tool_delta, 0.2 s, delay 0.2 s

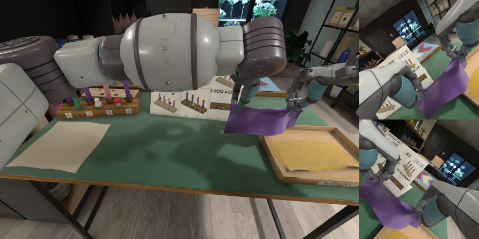R 379 276 441, 0 99 13, -11 -13 98, 0, tips 21 53 151, 29 68 154, 6 65 152. L 197 282 448, 0 99 12, -24 12 -96, 0, tips 22 -52 151, 30 -70 154, 7 -67 152. Base. Head 4 37. Camera 447, 0 60 80, 100 0 0

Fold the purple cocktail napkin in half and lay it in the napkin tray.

R437508502497499501501t503518492i500485494m501497498 L555470501504500500500t502482493i499515494m499503499 B500500500 E500500
